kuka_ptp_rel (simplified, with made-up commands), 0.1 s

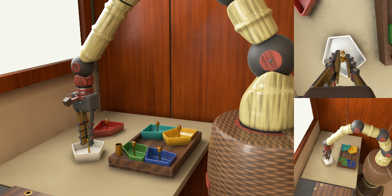R joints 21 30 34 78 0 38 102, 616 -223 60, 1 0 -100, -84 54 -1, 14. Torso joints 255. Base. Camera 333 893 517, 5 -96 -26, -100 -5 -3

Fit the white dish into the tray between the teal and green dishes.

PTP_REL {A1 0.07, A2 -0.46, A3 -0.06, A4 0.30, A5 0.01, A6 0.29, A7 0.43}
GRIP(0.0)
